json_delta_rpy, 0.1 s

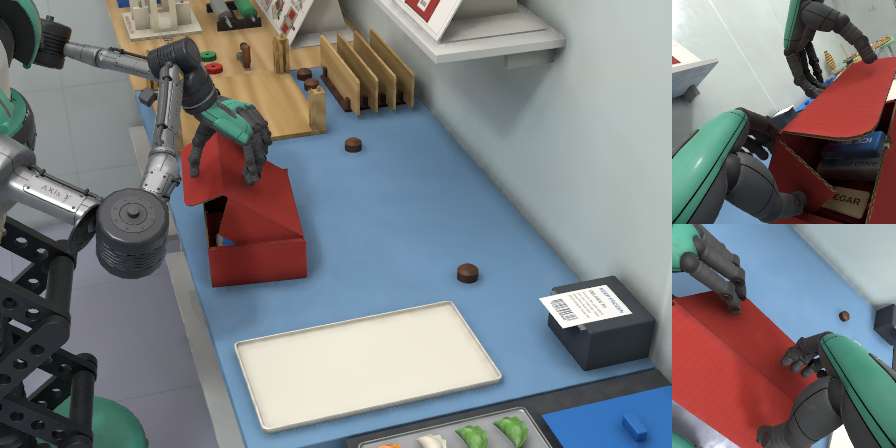R 432 -33 171, -21 -4 -98, 97 12 -21, 73, tips 16 3 124, 21 91 125, 4 91 125, -12 91 122, -28 93 108. L 473 100 121, 27 -57 -77, -51 60 -62, 52, tips 15 -13 124, 21 -80 125, 4 -80 125, -13 -81 122, -28 -83 109. Base. Camera 389 -1490 975, 13 84 -53, 99 -16 -1

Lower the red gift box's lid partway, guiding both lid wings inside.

{"left": {"position": {"x": 6.7, "y": 4.2, "z": 3.8}, "rotation": {"roll": 1.7, "pitch": 0.0, "yaw": -1.5}, "grip": 0.49}}
